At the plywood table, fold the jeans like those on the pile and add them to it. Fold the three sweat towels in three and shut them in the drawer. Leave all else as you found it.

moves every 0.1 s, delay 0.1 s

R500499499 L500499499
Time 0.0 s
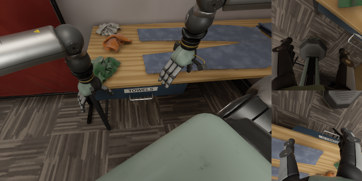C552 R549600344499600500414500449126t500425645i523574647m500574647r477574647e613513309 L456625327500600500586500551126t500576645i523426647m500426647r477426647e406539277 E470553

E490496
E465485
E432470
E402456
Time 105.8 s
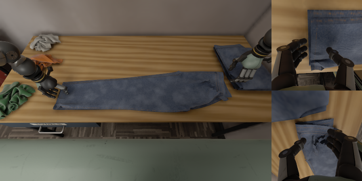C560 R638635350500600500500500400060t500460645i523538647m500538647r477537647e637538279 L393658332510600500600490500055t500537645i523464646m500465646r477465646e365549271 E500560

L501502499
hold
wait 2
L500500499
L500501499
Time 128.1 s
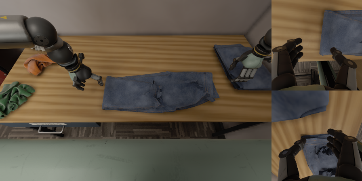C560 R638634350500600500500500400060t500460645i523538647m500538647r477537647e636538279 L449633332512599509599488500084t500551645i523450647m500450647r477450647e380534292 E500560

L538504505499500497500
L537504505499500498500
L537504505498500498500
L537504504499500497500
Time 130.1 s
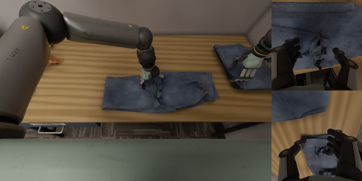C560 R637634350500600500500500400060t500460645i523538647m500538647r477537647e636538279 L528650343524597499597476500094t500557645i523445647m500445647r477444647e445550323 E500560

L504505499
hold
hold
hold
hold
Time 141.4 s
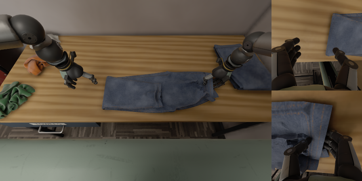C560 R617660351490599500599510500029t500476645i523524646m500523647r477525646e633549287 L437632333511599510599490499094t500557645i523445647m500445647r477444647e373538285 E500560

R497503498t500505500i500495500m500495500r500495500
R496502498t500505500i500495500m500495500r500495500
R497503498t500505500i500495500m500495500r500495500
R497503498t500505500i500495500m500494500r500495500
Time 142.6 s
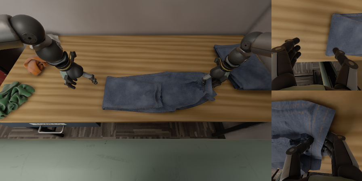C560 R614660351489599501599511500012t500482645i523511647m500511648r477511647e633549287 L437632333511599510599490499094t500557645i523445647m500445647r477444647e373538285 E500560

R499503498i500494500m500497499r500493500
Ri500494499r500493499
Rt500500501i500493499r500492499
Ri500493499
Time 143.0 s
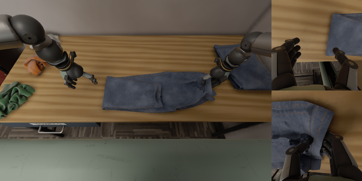C560 R614660351489599501599511500011t500481645i523508648m500509648r477506648e633549287 L437632333511599510599490499094t500557645i523445647m500445647r477444647e373538285 E500560

Ri500495499m500497499r500497499
Rt500513495i500492496m500490496r500491495
Rt500526488i500485492m500483492r500485491
Rt500534481i500481489m500479489r500480489
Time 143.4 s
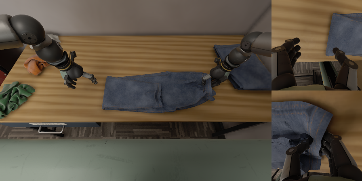C560 R614660351489599501599511500010t500481645i523505647m500509648r477503648e633549287 L437632333511599510599490499094t500557645i523445647m500445647r477444647e373538285 E500560

R500500497t500532482i500484491m500480490r500483491
R500497497500500500500i500487493
R499492498500500501500
R497486498499500502500
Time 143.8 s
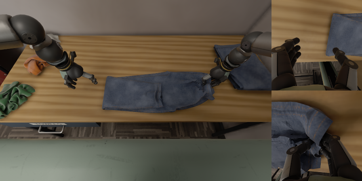C560 R613659351489599500599511500005t500484644i523498644m500508647r477497645e633549286 L437632333511599510599489499094t500557645i523445647m500445647r477444647e373538284 E500560

R496483498500500503500r500488493
R495483499500500503500t500529483
R494483499500500503500
R494483499500500503500
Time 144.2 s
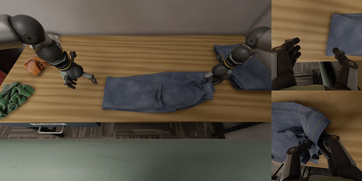C560 R612653350485599500599515500005t500485644i523497643m500508647r477496644e634547284 L437632333510599510599490499094t500557645i523445647m500445647r477444647e373538284 E500560

R494484499
R494487499500500502500
R496490499500500502500
R497492499
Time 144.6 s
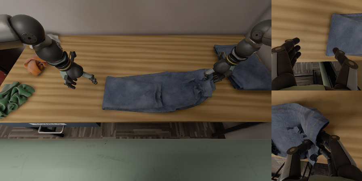C560 R609647350482598500598518500005t500485643i523496643m500508647r477495644e635545283 L437632333510599510599490499094t500557645i523445647m500445647r477444647e373538284 E500560

R498495499500500501500
hold
hold
hold
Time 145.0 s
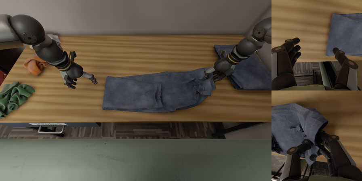C560 R609645350481598500598519500005t500485643i523496643m500508647r477495644e636544282 L437632333510599510599490499094t500557645i523445647m500445647r477444647e373538284 E500560

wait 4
R495494499 L497499499
R491488499 L495499499
R486482499 L493500499
R483478499 L492500499500499500500
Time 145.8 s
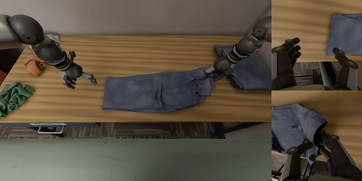C560 R607643350480598500598520500005t500485643i523496643m500508647r477495644e635544282 L436632333510599510599490499094t500557645i523445647m500445647r477444647e373538283 E500560

R481477499 L491499499e499497497
R481477499 L491499499
R480478499 L491499499
R479479499 L491500498500499500500
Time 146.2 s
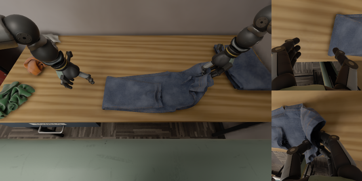C560 R599633350481598500598519500005t500485643i523495643m500508647r477495644e635540282 L433632333510599510599489500094t500557645i523445647m500445647r477444647e371537281 E500560

R477481498 L491499499
R476483498e493491508 L491499499
R475485499500500500500e492490509 L491499499500499500500
R474486499501500499500 L491500499
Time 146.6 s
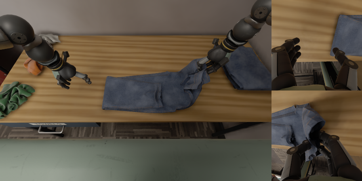C560 R589626350481598500598519500005t500485643i523495643m500508647r477495644e633537284 L429632333510599510599489501094t500557645i523445647m500445647r477444647e369538278 E500560

R473487499502500498500m500479490 L491500499
R473488499502500497500 L491499499
R473490498502500497500 L491499499500499500500
R472491498502500497500 L492499499
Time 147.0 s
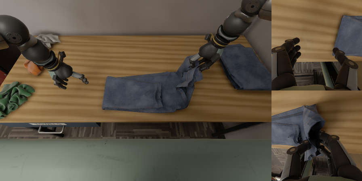C560 R577620350484599502599516500005t500485643i523495643m500508647r477495644e630534288 L425632333510599510599489502094t500557645i523445647m500445647r477444647e368539276 E500560

R473492499 L492499499
R472493499501500498500e482486515 L492499499
R471494498502500497500e479481515 L491499499
R472494498502500497500e479486515 L491499499500499500500
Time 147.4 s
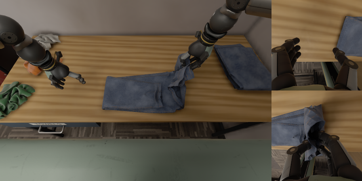C560 R565617350488599504599512500005t500485643i523495643m500508647r477495644e623530294 L421632333510599510599489502094t500557645i523445647m500445647r477444647e367540273 E500560

R472495498502500498500 L492499498
R472497499502500498500 L492499499
R472498499502500498500 L492499499500499500500
R472499499502501497500 L492499499
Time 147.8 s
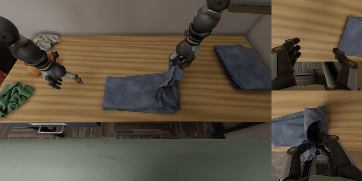C560 R552616350492599507600508500005t500486643i523495643m500508647r477495644e615525301 L417632333510599510599489503094t500557645i523445647m500445647r477444647e366541271 E500560

R472500499502501497500 L492499499
R471501499501500497500e469490515 L492499499
R472503498501500497500e466486513 L492499499500499501500
R473504499502500497500e468491512 L492499499
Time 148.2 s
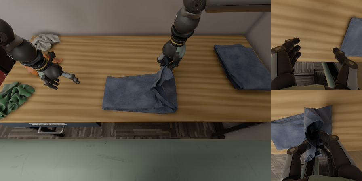C560 R539616349497600509600503500005t500486643i523495643m500508647r477495644e603522307 L414632333511599510599489504094t500557645i523445647m500445647r477444647e364541268 E500560

R473505499502500498500 L492498499
R474506498501500498500 L493499499
R474507499501500497500 L493499499500499500500
R474508499502500497500r500489493 L492499499
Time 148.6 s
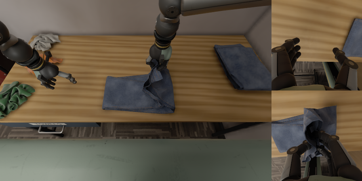C560 R527619349502599511600498500005t500486643i523495643m500508647r477495644e589520313 L410631333510599510599490505094t500557645i523445647m500445647r477444647e364542266 E500560

R474509498502500497500 L492498499
R474509498502500497500 L493498499
R474509499502500497500 L493499499500499500500
R475510499501500497500e463505505 L492499499
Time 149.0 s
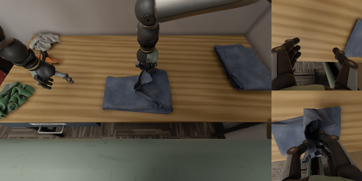C560 R515623349507599513600493500005t500486643i523495643m500508647r477495643e574522317 L406631333510599510599490506094t500557645i523445647m500445647r477444647e363543264 E500560

R475511499501500498500e460499501 L492499499
R475512499502500498500e460501500 L492499499
R476512499501500498500e464507500 L493499498500499500500
R477513498500500499500 L493498499
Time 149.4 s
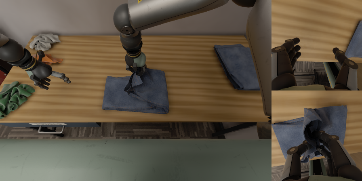C560 R504629349512598515599488499005t500486643i523495643m500509648r477495643e558523318 L402632333510599510599489507094t500557645i523445647m500445647r477444647e363543262 E500560

R477514499501500499500 L493498499
R477516499501500499500 L493498499
R477516498501500498500 L492499499500499500500
R478516498e470523498 L492499499
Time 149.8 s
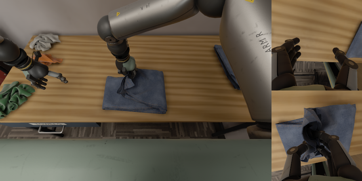C560 R493636349515598515599485499005t500486643i523495643m500509648r477495643e544529318 L399631333510599510599489508094t500557645i523445647m500445647r477444647e362544261 E500560

R478516499500500499500 L492499499
R479517499500500499500 L493499499
R482515498501500499500 L494499499
R485512498501500499500 L495499499500499500500
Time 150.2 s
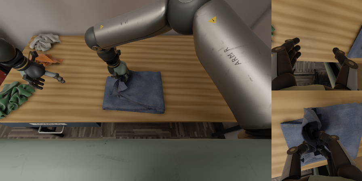C560 R483644348518597514598482499005t500486643i523495643m500509648r477495643e532538316 L395632333510599510599489508094t500557645i523445647m500445647r477444647e362545259 E500560

R488508499 L496498499
R492506499500500500500 L498498499
R497503499 L500499499
hold
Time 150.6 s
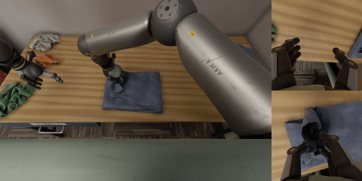C560 R478648348519597515598481498005t500486643i523495643m500509648r477495644e525542313 L393631333510599510599489509094t500557645i523445647m500445647r477444647e362545259 E500560

hold
hold
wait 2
L502499498
hold
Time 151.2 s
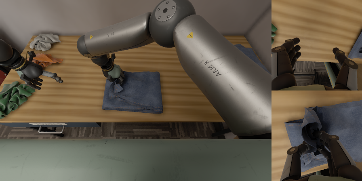C560 R477649348519597515598481498005t500486643i523495643m500509648r477495644e524543313 L393632333510599510599489509094t500557645i523445647m500445647r477444647e362545259 E500560

hold
L501498499
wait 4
R500499499500500501500t500526485i500494496m500480490r500491494
R499500499500500503500t500509496i500511503m500497497r500509502
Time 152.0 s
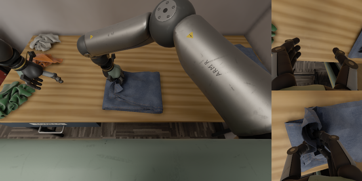C560 R477649348519597515598481498005t500486643i523495643m500509648r477495644e524543313 L393631333510599510599489509094t500557645i523445647m500445647r477444647e361545258 E500560

R499501499499500505500t500480503i500537506m500524501r500533505
R499502499499499506500t500463503i500550504m500532500r500546504
R499502499499499507500t500459501i500544500m500538498r500543501
R498501498499500507500t500468498i500525498m500524498r500525499
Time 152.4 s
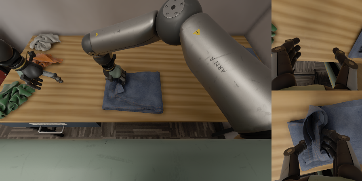C560 R476650348512598514599488499047t500467646i523532649m500532649r477529649e528543315 L393631333510599510599489509094t500557645i523445647m500445647r477444647e362545259 E500560

R498501499499500507500t500487498m500512498r500514498
R498501499499499507500t500497500
R497500499499499507500t500502500 L501499499
R497499499500500507500
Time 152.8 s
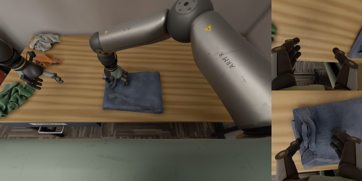C560 R475651348502599512600498500084t500447645i523548647m500549647r477548647e535543318 L393631333510599510599489509094t500557645i523445647m500445647r477444647e361545258 E500560

R498499498500500507500t500502500
R498499498499500507500m500499500
R498499498499499507500
R497499498500499507500
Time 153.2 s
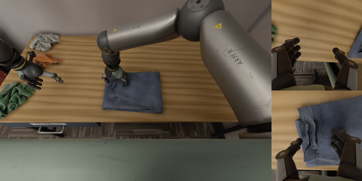C560 R473650348491599511600509500082t500449645i523549647m500549646r477549647e542544320 L393631333510599510599489509094t500557645i523445647m500445647r477444647e361545259 E500560

R497499498500500507500
R497499498499500507500
R497499499499499507500
R497499499500499507500
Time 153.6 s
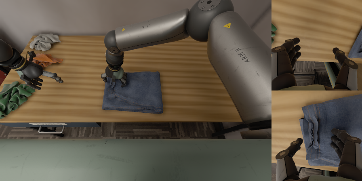C560 R471650348481598510598519501082t500450645i523549647m500549646r477549647e548545321 L393631333510599510599489509094t500557645i523445647m500445647r477444647e361545258 E500560

R498498499500500506500
R498498498500500505500
R499499498500500504500
R498499498500500503500
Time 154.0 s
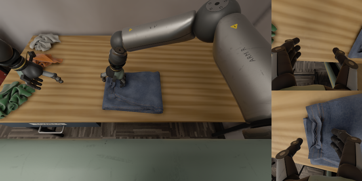C560 R469650347473596510596527501082t500450645i523549647m500549646r477549647e553547322 L393631333510599510599489509094t500557645i523445647m500445647r477444647e361545258 E500560

R495499499
R491500499
R487500499
R485500499
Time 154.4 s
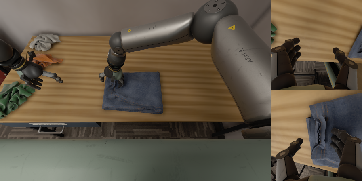C560 R466650347471595510596529501082t500450645i523549647m500549646r477549647e553548322 L393631333510599510599489509094t500557645i523445647m500445647r477444647e361545258 E500560

R485500500
R485500499
R485499499r500499500
R485499499
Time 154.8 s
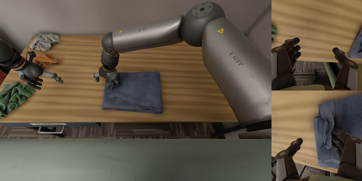C560 R459651347472595510596528501082t500450645i523549647m500549646r477550647e546549321 L393631333510599510599489509094t500557645i523445647m500445647r477444647e361545258 E500560

R484500499
R484500499
R484500499r500497500
R483500499
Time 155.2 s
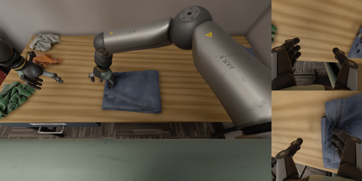C560 R452651347472595510596528501082t500449645i523550646m500549646r477551646e539550319 L393631333510599510599489509094t500557645i523445647m500445647r477444647e361545259 E500560

R483500499r500496500
R484500499i500498500
R484500499r500495500
R485500499
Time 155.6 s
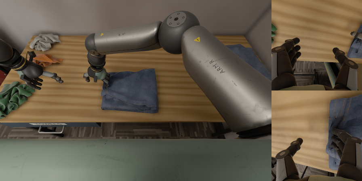C560 R445651348472595510596528501082t500450645i523550646m500550646r477551646e531551317 L393631333510599510599489509094t500557645i523445647m500445647r477444647e361545259 E500560

R491500499
hold
Ri500501500r500501500
Rr500502500
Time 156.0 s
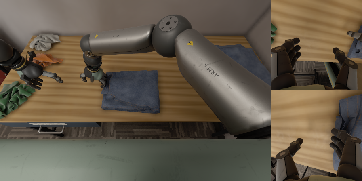C560 R441651347472595510596528501082t500450645i523548646m500549646r477546646e527553315 L393632333510599510599489509094t500557645i523445647m500445647r477444647e362545259 E500560

hold
Rr500502500
hold
R502499499
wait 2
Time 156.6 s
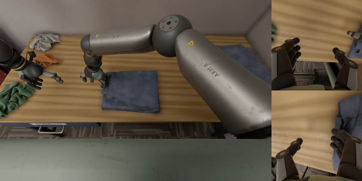C560 R441651347471595510596529501082t500449645i523549646m500549646r477548646e527553315 L393631333510599510599489509094t500557645i523445647m500445647r477444647e362545259 E500560

hold
R502490499t500504500i500496500m500496500r500496500 L502499499t500497500i500503500m500503500r500503500
R504481499t500506500i500495500m500495500r500495500 L503499499t500493500i500507500m500506500r500507500
R508473499500500501500i500495500m500495500 L508499500500500499500t500490500i500510500m500510500r500510500
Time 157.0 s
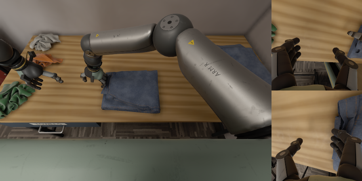C560 R442650347471595510596529501081t500450645i523548646m500548646r477548646e528551315 L394632333510599510599489509094t500557645i523445647m500445647r477445647e362545259 E500560

R514470499500499501500 L512500501t500495500i500499500m500499500r500499500
R524476498t500498500i500499500m500499500 L514501501500501498500t500493500i500503500m500503500r500503500
R534485497499500500500t500506500i500495500m500495500r500495500 L514501501500502497500t500505500
R538491496498500500500t500501500i500499500m500499500r500499500 L514501502499502497500t500502500i500504500m500504500r500505500
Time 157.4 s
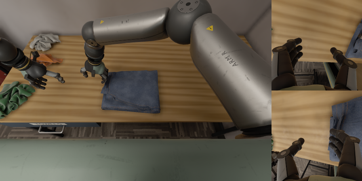C560 R448639347470595510595530502072t500454645i523544646m500544646r477544646e537544318 L398632333512599510599487509082t500549645i523450647m500450647r477450647e362545261 E500560

R538495496t500507500i500496500m500496500r500496500 L514501502499502498500t500499500i500505500m500505500r500505500
R539497497t500499500i500501500m500502500r500502500 L514501502500502498500t500495500m500505500r500504500e503495508
R539497496499500500500 L514501502500502498500
R539497496498500500500m500502500 L515500502499502498500t500496500
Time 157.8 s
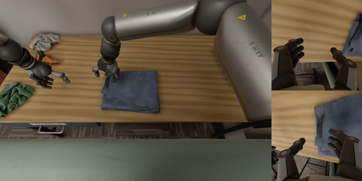C560 R464636346470595509595530501066t500458645i523541646m500541646r477541646e554540322 L403633335516598508598483506076t500549645i523456647m500455647r477455647e363543264 E500560

R539497496 L516501502499502497500
R539498496e532493498 L516502502500502497500t500490499i500506499m500506499r500506499
R538497496499499500500 L516502502500502498500t500501500i500501500m500500499r500501500
R538497496498499500500 L516501502500502498500t500498500i500501500m500501500r500501500
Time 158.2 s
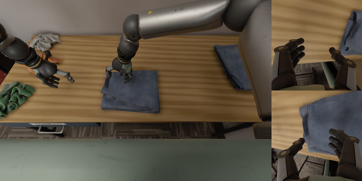C560 R481635345470595507595530501069t500456645i523542646m500543646r477543646e570538321 L410634336520598507598480503069t500545645i523458647m500458647r477458646e364542267 E500560

R538498497 L516502502500502498500t500502500i500498500m500497500r500498500
R539499497499500500500 L518502503499502497500t500501500i500498500
R538501496499500500500 L521503503
R538504496498500500500 L528505504499501498500r500499500
